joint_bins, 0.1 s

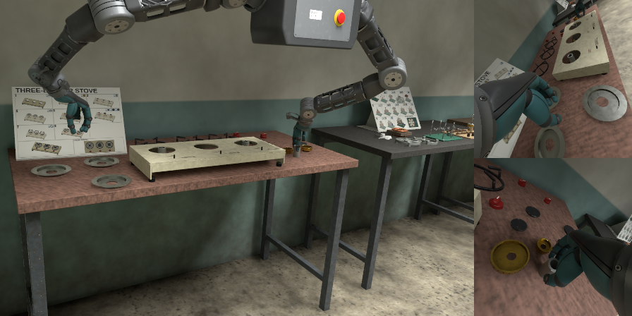R joints -28 43 -18 107 -13 -57 87, 323 -390 46, 0 0 -100, 78 -63 0, 35, tips 15 22 124, 24 72 125, 6 72 125, -10 40 66. L joints 46 70 -75 60 135 -59 -100, 464 537 178, -1 0 -100, -42 91 0, 27, tips 15 -26 125, 23 -68 125, 6 -68 125, -10 -40 66. Torso joints 588. Base. Camera -907 965 490, 74 -61 -27, -62 -78 6

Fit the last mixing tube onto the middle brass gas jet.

128 128 128 128 128 128 128 72 128 129 128 128 127 128 128 127 128 128 128 128 128 128 128 128 128 128 128 72 128 128 128 128 128 128 128 128 128 128 128 128 128 128 128 128
